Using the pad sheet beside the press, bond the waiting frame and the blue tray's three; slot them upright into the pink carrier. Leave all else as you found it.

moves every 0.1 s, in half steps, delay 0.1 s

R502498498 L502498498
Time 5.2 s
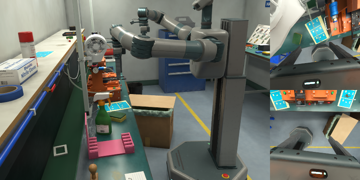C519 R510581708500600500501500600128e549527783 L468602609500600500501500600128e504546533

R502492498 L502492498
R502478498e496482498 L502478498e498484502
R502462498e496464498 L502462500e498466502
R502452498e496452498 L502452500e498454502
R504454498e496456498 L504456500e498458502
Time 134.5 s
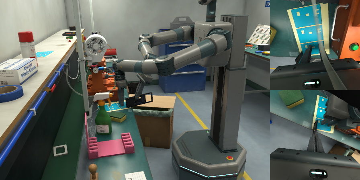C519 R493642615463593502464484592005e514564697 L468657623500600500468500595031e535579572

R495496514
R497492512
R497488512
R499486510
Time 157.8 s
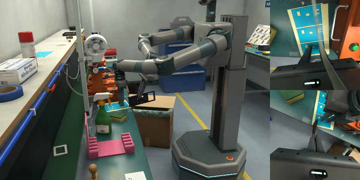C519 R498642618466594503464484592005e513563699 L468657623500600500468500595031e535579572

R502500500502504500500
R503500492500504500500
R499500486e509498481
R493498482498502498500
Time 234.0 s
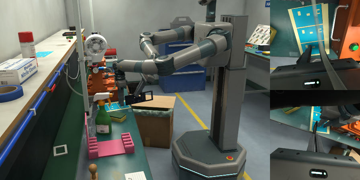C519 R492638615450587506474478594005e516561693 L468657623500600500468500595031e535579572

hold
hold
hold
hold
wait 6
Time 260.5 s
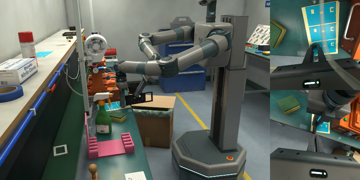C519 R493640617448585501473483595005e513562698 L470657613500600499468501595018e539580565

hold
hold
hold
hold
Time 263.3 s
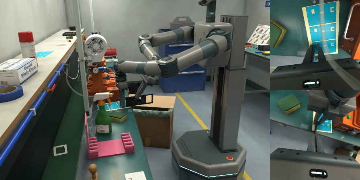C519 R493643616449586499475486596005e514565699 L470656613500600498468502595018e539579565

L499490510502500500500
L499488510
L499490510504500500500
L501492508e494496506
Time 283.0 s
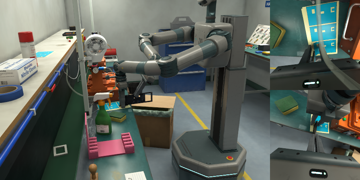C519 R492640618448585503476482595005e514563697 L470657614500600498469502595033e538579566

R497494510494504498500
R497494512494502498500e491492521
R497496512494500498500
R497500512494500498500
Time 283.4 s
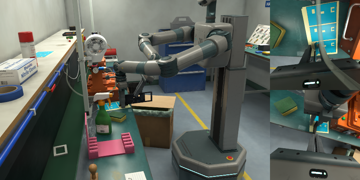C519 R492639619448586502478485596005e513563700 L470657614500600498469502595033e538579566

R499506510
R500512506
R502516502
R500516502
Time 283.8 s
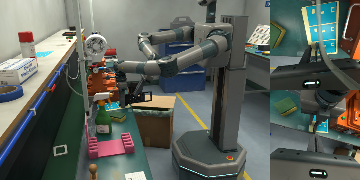C519 R491640620449586500478487597005e512562702 L470657614500600498469502595033e538579566

R502514502 L502512500
R502512502 L502508500
R502508502 L502502502
L502498502500500498497
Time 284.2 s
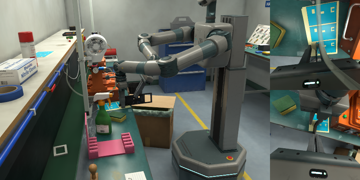C519 R491642620449586500478487597005e512564702 L470657614500600498469502595033e538579566

L500498506
L501496508502500500490
L499496512502500500490
L499496512502500500490
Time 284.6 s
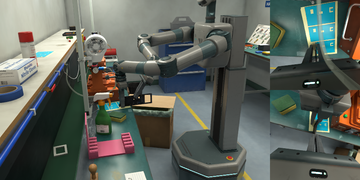C519 R491643620449586500478487597005e512564702 L470656614500600499469501595020e538579566

L499496512
L499496508500498500491
L500494506
L500492506
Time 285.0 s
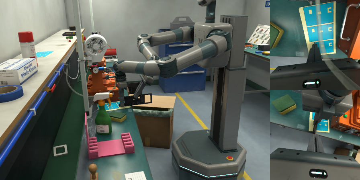C519 R491643620449586500478487597005e512564702 L469656616500600500469500595000e538579566

L500490506500500498500
hold
L500492504
hold
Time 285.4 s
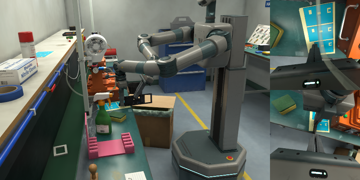C519 R491643620449586500478487597005e512564702 L469656616500600500469500595000e538579567

L502494502
hold
hold
hold
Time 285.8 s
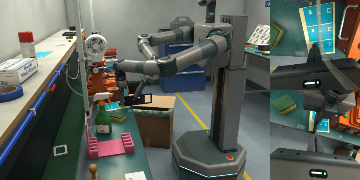C519 R491643620449586500478487597005e512564702 L469655616500600500469500595000e538579567

R512490495502490498500 L512494495
R523480488502482496500 L521492489500502498500
R531480482502482496500 L531492482
R535486480500490496500 L535494480500504498500
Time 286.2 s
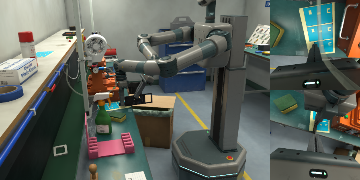C519 R492642620450586498474487596005e512564702 L470655616500600500469500595000e538579565

R535494478500498498500 L535498480e522496470
R535496478 L535500478
R535498478500504500500 L535500480500504500500
R535498480 L535500482
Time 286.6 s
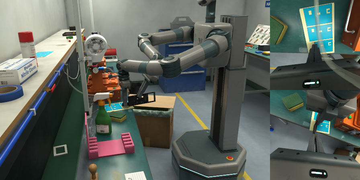C519 R498641616451587496470487594005e513563699 L475654612500600499471501596000e542578560

R527502484 L527500486
R515506491
R506510498 L508500499
R502514500 L502500502
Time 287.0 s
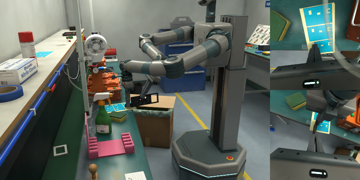C519 R502641613451587497471487595005e515564695 L480655609500600499472501596000e545578556

hold
hold
L501490508
L497482516
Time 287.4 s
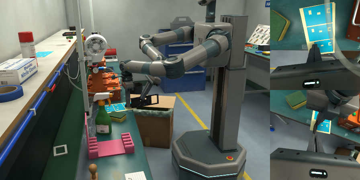C519 R502643612451587497471487595005e515565695 L480655609500600499472501596000e545578556

L495474522
L494472526
L494468528
L494464526
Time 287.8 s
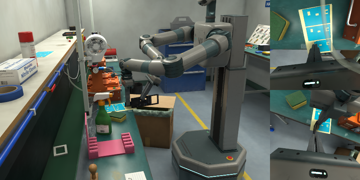C519 R502643612451587497471487595005e515565695 L479652612500600499472501596000e544577557

L494460526
L494458526
L494458526
L494456524
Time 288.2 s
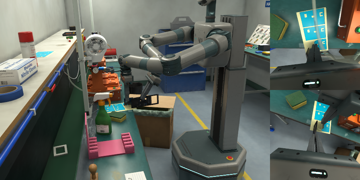C519 R502643612450587497471487595005e515565695 L478646616500600499472501596000e541575560

L495454522
L495454522
L497452520e487472513
L497450516
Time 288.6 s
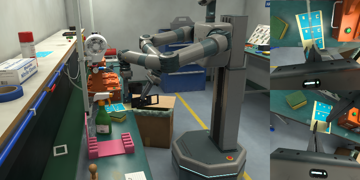C519 R502643612451587497471487595005e515565695 L477640619500600499472501596000e539571562

L499450510
L500454506
L500464504
hold
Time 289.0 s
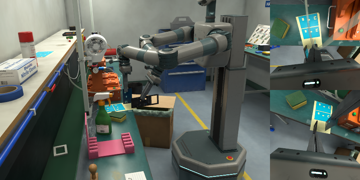C519 R502643612451587497471487595005e515565695 L476632621500600499472501596000e538567563

hold
hold
hold
hold
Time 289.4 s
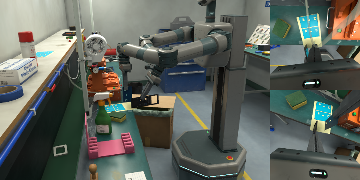C519 R502643612451587497471487595005e515565695 L476630621500600499472501596000e538566563

hold
hold
L500496504
hold
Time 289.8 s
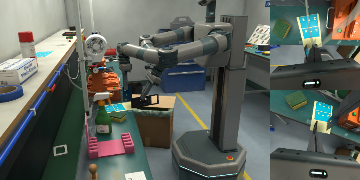C519 R502643612451587497471487595005e515565695 L476630621500600499472501596000e538566563

hold
L502498502
hold
hold
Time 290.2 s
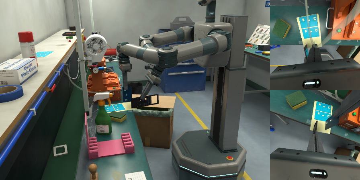C519 R502643612451587497471487595005e515565695 L476629622500600499472501596000e537565563

R512488505
R523472508
R529448518500504502500e496466502
R530426530498510504500
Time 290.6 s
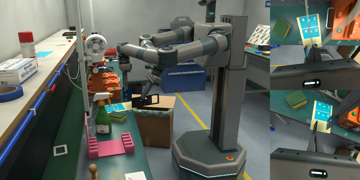C519 R503642613451587497471487595005e515565695 L476630621500600499472501596000e538566563

R523406551499518508500
R515394571499522510500
R500402596499522510500
R488420617499518508500e470448586
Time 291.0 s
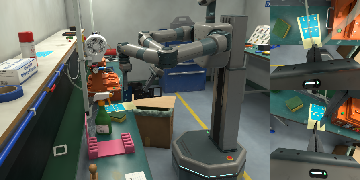C519 R507629619448585500479487597005e513556698 L476630621500600500472500596000e538566563

R475444632e465460611
R467462641500508502500e466468627 L504496502500502500500
R464478645e471478636 L516490495500514500500
R464484645 L533480484500528500500
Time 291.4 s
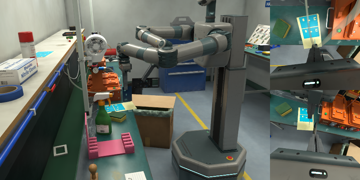C519 R504618638445583503486488598005e508549713 L476629621500600500472500596000e538565563

R464486645 L558464468500552500500
R464486643 L581450456500572500500
R463486641 L599440447500586498500
R465488633e510488642 L608436441500596498500
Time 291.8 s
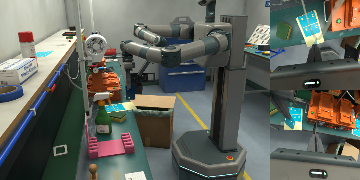C519 R498616661445584503487488598005e505547737 L483625617500600500495500600000e542563556

R471490612 L612434438500600498500
R480492586 L614434436500602498500e579464421
R487492551 L616436436500606498500
R494496526 L614440436500610498500
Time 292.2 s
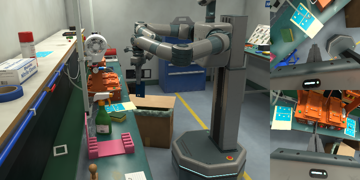C519 R493614679445584503487488598005e507545758 L500615608499600500547501588000e554559543

L612448438500614498500
L606456441500618498500
R502498502 L602464443500620496500
L599470445498622498500e587494450
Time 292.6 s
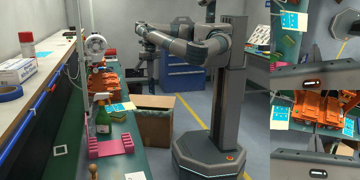C519 R492614683445584504487487598005e508545761 L517607597499600500589501545000e569555531

L597472447498622498500e591492452
L595476449498622498500e589490458
L574480461500620498500
L550486475500620498500
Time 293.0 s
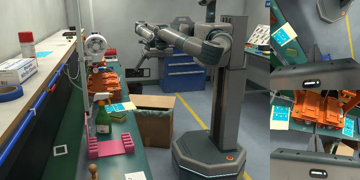C519 R492614683445584504488487598005e508545761 L533602588499600500598501480000e583554523

L527492488500622498500
L514496497500620498500
L506496502500614498500
L504496502500602500500
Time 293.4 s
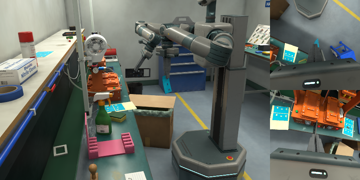C519 R492614683445584504488487598005e508545761 L539601585500600500565500424000e590554520

L502498502500582500500
L502498502500560500500
L502498502500536500500
hold
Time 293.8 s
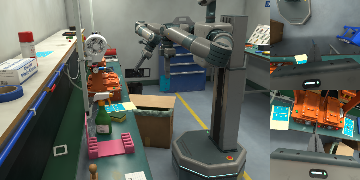C519 R492614683445584504488487598005e508545761 L539601585501600500521500402000e589555521

hold
hold
hold
hold
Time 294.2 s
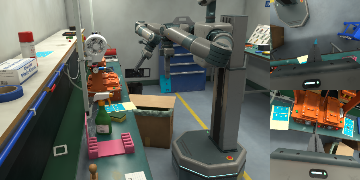C519 R492614683445584504488487598005e508545761 L539601585501600500513500401000e589556521

hold
hold
hold
hold
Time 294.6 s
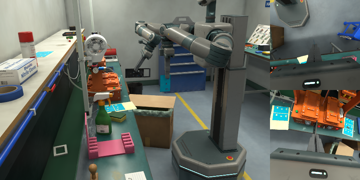C519 R492614683445584504488487598005e508545761 L539601585501600500513500401000e589556521

B500501500
B500506500
B500512500
B500519500
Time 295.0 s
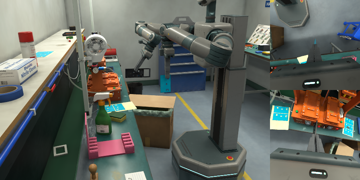C519 R492614682445584504487487598005e508545760 L539601584501600500513500401000e589556520

B500525500
R504498498 B500531501
B500537501
B500542501
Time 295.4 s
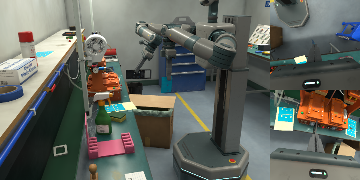C519 R493614672445584504487487598005e509545750 L541601574501600500513500401000e591556510

B500547500
B500552501
B500557501
B500561501
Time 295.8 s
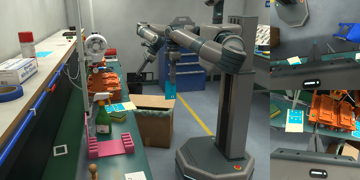C519 R496614652445584504487487598005e512545730 L543601554501600500513500401000e594556490

B500564501
B500567501
B500570501
B500572501
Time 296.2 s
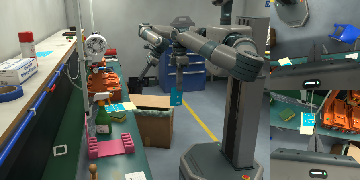C519 R500614624445584504487487598005e515545702 L547601526501600500514500401000e598556462

B500573502
B500573502
B500574501
B500574501
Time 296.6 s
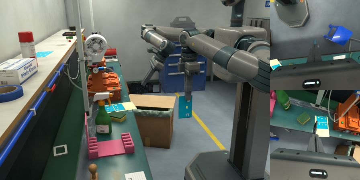C519 R504614592445584503486487598005e519545671 L552601494501600500514500401000e603556431

B500573501
B500571501
B500570501
B500567501
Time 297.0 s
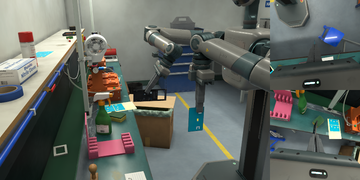C519 R508614560445584503486487598005e523545639 L557601463501600500514500401000e608556400

B500564501
B500560501
B500557501
B500552501
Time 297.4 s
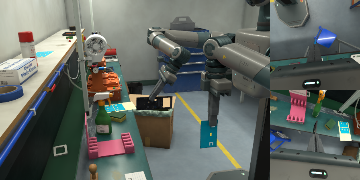C519 R512614532445584503486487598005e527545611 L561601435500600500515500401000e612556372

B500547501
B500542501
B500537501
B500531501
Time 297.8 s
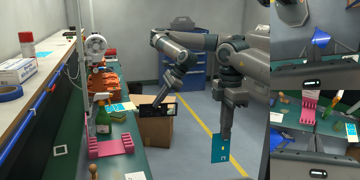C519 R515614511445584503486487598005e530545590 L564601414500600500515500401000e615556351

B500525500
B500519500
B500512500
B500506500
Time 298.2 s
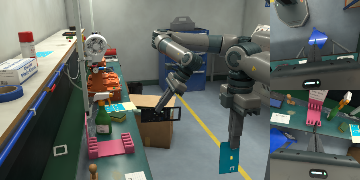C519 R517614500445584503486487598005e531545579 L566601403500600500515500401000e617556340

hold
hold
hold
hold
